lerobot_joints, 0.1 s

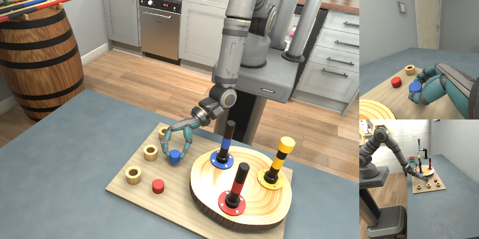R joints 6 46 7 117 37 -47 46, 572 -59 58, 74 20 -64, 27 -96 1, 25, tips 13 20 104, 20 57 105, 6 58 105. Torso joints 574. Base. Camera 1002 128 577, -71 -30 -64, -43 90 6
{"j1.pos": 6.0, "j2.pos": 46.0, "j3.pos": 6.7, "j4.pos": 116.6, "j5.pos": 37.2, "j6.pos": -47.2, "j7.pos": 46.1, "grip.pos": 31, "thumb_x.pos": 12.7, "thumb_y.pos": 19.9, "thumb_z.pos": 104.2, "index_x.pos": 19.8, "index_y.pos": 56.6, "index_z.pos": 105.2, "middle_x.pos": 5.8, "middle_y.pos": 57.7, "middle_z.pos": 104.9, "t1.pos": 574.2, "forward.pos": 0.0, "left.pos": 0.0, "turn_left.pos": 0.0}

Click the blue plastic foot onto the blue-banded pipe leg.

{"j1.pos": 3.7, "j2.pos": 34.1, "j3.pos": 7.0, "j4.pos": 122.0, "j5.pos": 44.1, "j6.pos": -42.8, "j7.pos": 39.1, "grip.pos": 13, "thumb_x.pos": 13.8, "thumb_y.pos": 33.6, "thumb_z.pos": 101.1, "index_x.pos": 19.1, "index_y.pos": 50.2, "index_z.pos": 103.8, "middle_x.pos": 5.5, "middle_y.pos": 51.8, "middle_z.pos": 102.9, "t1.pos": 574.2, "forward.pos": 0.0, "left.pos": 0.0, "turn_left.pos": 0.0}
